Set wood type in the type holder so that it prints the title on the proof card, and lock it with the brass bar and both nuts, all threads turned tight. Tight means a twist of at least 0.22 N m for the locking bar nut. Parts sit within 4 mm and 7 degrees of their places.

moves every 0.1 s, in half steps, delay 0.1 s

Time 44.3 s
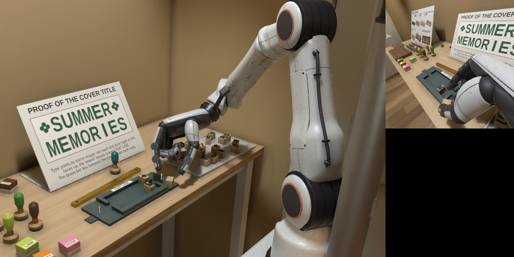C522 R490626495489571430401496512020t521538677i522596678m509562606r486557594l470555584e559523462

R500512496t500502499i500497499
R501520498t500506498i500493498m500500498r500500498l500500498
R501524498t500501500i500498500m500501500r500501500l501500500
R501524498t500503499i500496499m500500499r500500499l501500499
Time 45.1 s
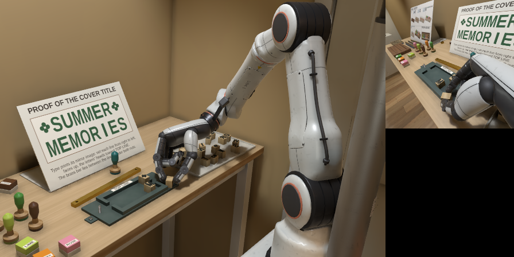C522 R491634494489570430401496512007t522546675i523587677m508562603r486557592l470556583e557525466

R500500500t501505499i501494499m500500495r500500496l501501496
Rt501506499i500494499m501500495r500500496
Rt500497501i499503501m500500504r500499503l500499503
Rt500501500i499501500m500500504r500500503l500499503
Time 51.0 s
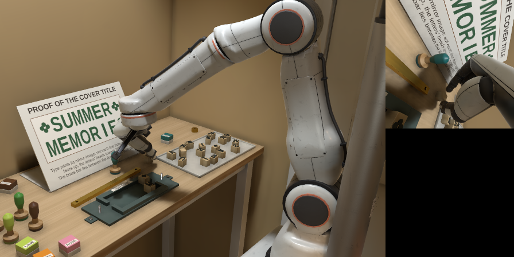C522 R470630530538582544427497569016t521540676i522593678m510562595r486559585l469556577e552520442

R510488510468498532500t500496500m499498505r500499506l501500503
R508490509473498526500t500498500m499499505l501500502
R508492507477498524500i500501500r500500503l501500502
R508494507479500520500m500501502l500500503
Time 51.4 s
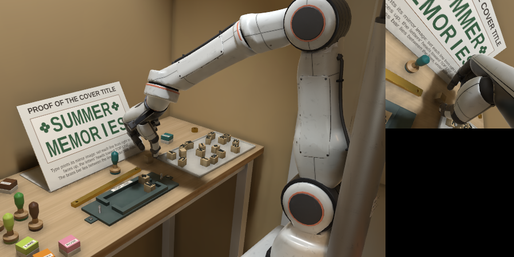C522 R471630530520594526427497568022t521536677i522598678m509559601r486557592l470556581e558519440

R508494507483500518500m500501502
R506496506483500518500m500501502l500500502
R506496506484500516500m500501502
R506496506484500516500m500502502
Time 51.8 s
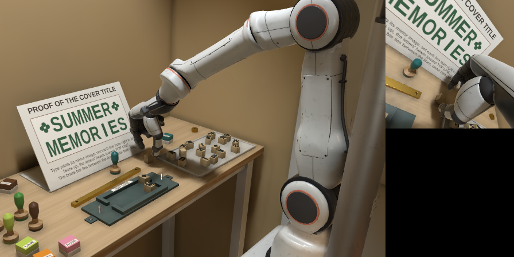C522 R471629531505599511427496568024t521535677i522599678m509560604r486557594l469556584e561518440

R506498506484500516500
R508498507481500517500m500501501
R506498506480498519500
R506498506479498520500
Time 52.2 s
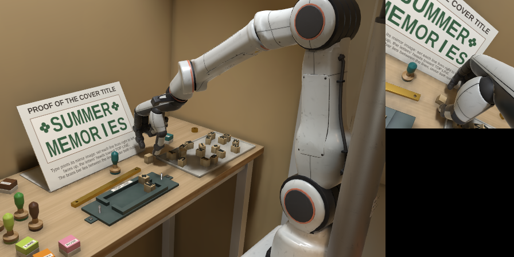C522 R472629531493600498427496569024t521535677i522599678m509562605r486557594l470556584e561519443

R509500508474498525500
R510500510466498531500
R511500513461498536500
R513502514456498541500
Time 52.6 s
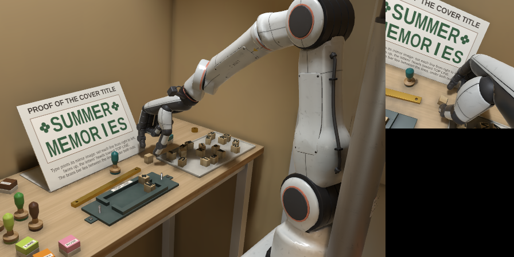C522 R472628532474594477427496568024t521535677i522599678m509562605r486557594l470556584e560520451

R513504514455498543500
R510502510465498533500
R507502504476500521500
R503502499487500511500
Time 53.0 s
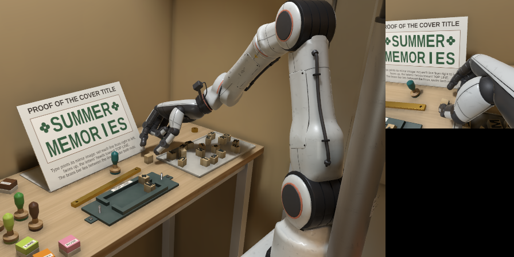C522 R473628534453575454427496568024t521535677i522599678m509562605r486557594l470556584e558524464

R501500498
hold
hold
R501500494t500504500i499498500
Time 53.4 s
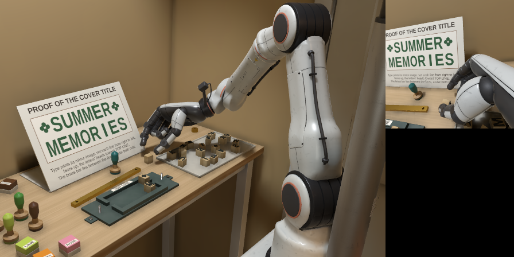C522 R473628534449570450427496568024t521535677i522599678m509562605r486557594l470556584e558525467

R502502492500502500500t500505500i500492500
R502506492t500505500i500496500
R501512494500502500500t500504500i500495500
R500520496t500501500i500499500
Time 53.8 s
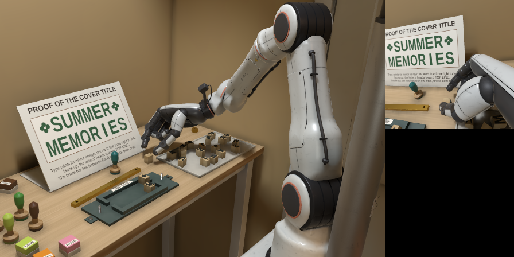C522 R473630532449570451428496569016t521540677i522594678m509562605r486557594l470556584e558525467

R501524498t500504499i500495499m500500498r500500498l501500499
R501524498t500502500i500497500m499500500r499500500l501500500
R501522498t500503499i500497499m500500499r500500499
R501516498t500500501i499500500m500500501r500500501l500500501
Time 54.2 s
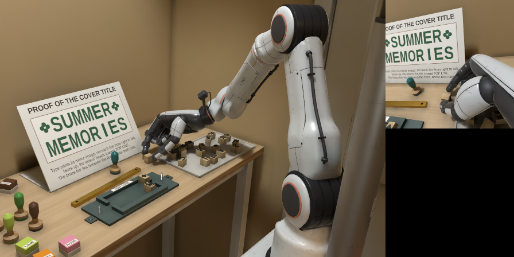C522 R473634532449570451428496570012t521543676i522590678m509562604r486557593l470556584e557526469

R501508498t500501500i500499500
R501502498t500504499i500495499m500500498r500500498l500500498
Rt500501500i500501500m500500501r499500500l501500500
Rt500499500i500501500r500500501
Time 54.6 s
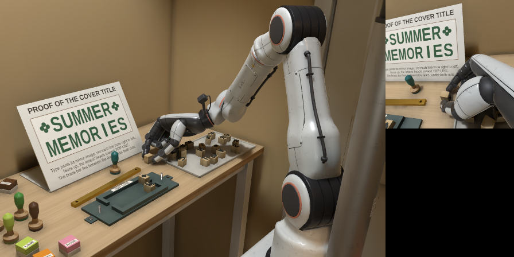C522 R473636532449570451428496570008t522546676i522588677m509562604r486557592l470556583e557527470

Rt500502501i500499501r500500501l500500501
Ri500498501
Rt500504500i500497500
Rt499505500i500495500
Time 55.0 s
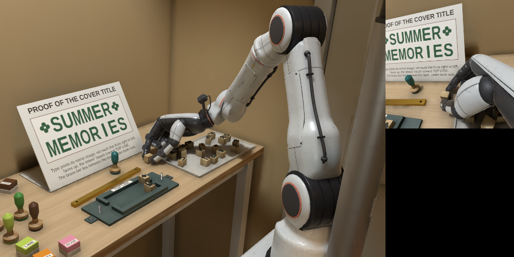C522 R473636532449570451428496570006t522548677i522588678m509561606r486557594l469555584e557527470

Rt499505500i500495500
Rt500501500i500498500
Rt501503499i501497499m500500499
Rt501507497i501493497m500500496r500501496l501501497
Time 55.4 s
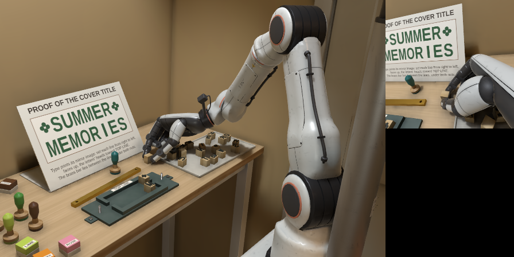C522 R473636532449570451428496570004t521549677i522585678m509562606r486557594l469555584e557527470

Rt501510497i501491497m500499495r500500496l501501496
Rm500500495r500500496
Rt501510497m500500495r500500496l501501496
Rm500500495r500500496
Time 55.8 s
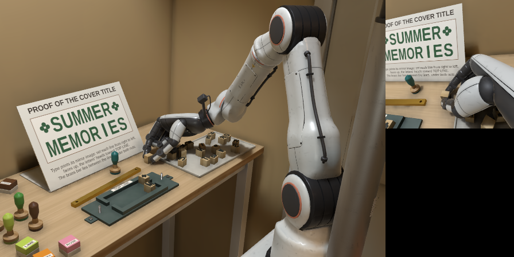C522 R473636532449570451428496570002t522550676i522584678m509562600r486557589l470557580e557527470

Ri502491497m500500496r500501496l501501497
Rm500500496r500501496l500501497
Ri501491497m500500496r500501496l500501497
R501494498m500500496r499501496l500501497
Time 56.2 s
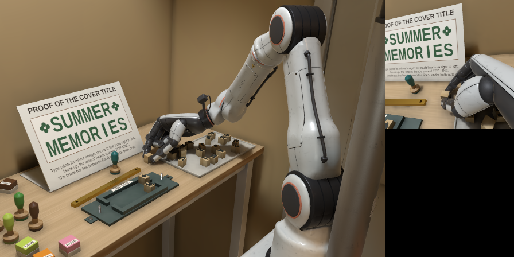C522 R473636532449570451428496570002t522550676i523585678m509562595r486558584l470558576e557527470

R501484498m500500496r499501497l500501497
R501476498504500498500
R499474497509500492500m500501497r500502498
R496478491520500481500
